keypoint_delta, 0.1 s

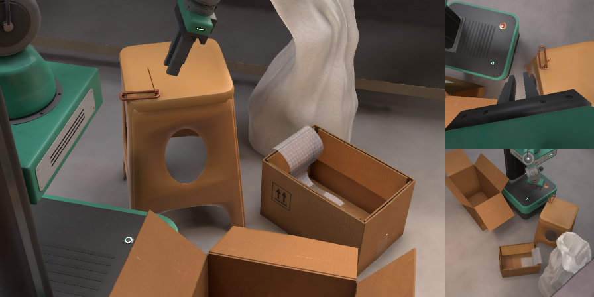R -108 794 1227, -39 92 -2, -22 -7 97, 20. Camera 1385, 0 64 77, 100 0 0

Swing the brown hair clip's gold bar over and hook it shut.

R477525537485492495493497497
